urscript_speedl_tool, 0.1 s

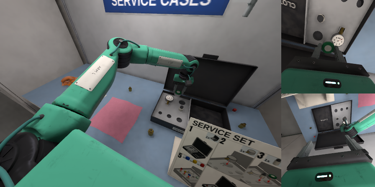R 381 15 354, 0 100 0, -90 0 43, 110. L 264 439 485, 0 100 1, -95 -1 33, 43. Base. Head 26 43. Camera 570, 0 69 73, 100 0 0

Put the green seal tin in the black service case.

speedl(in_tool([0.000, -0.004, 0.000, 0.00, 0.00, 0.00]), a=5) # right
rq_move(0) # right
speedl(in_tool([0.018, -0.167, 0.047, 0.00, 0.00, 0.00]), a=5) # left
rq_move(167) # left
set_base([0.000, 0.000, 0.00])
set_head([0.00, 0.00])
